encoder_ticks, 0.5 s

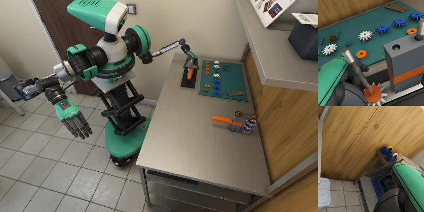R joints 135 116 -101 134 -103 65 -160, 414 -404 257, 31 1 -95, 95 0 31, 96, tips 15 -12 123, 21 106 124, 4 106 125, -13 107 122, -28 104 102. L joints -20 23 68 114 64 -84 0, 271 567 45, 18 -32 -93, -84 -54 2, 72, tips 15 13 123, 15 -106 124, 6 -43 75, -10 -40 66, -22 -39 59. Torso joints 228. Base. Camera 943 -473 815, -50 49 -71, 70 71 -1
3585,3372,899,3573,875,2784,227,96,15,-12,123,21,106,124,4,106,125,-13,107,122,-28,104,102,1817,2310,2823,3346,2775,1096,2052,72,15,13,123,15,-106,124,6,-43,75,-10,-40,66,-22,-39,59,228,0,0,2048

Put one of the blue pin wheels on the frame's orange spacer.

3584,3372,899,3575,874,2784,229,96,15,-12,123,21,106,124,4,106,125,-13,107,122,-28,104,102,1837,2454,2913,3381,2853,952,2180,59,15,0,125,15,-98,126,6,-43,75,-10,-41,66,-22,-40,59,228,0,0,2048
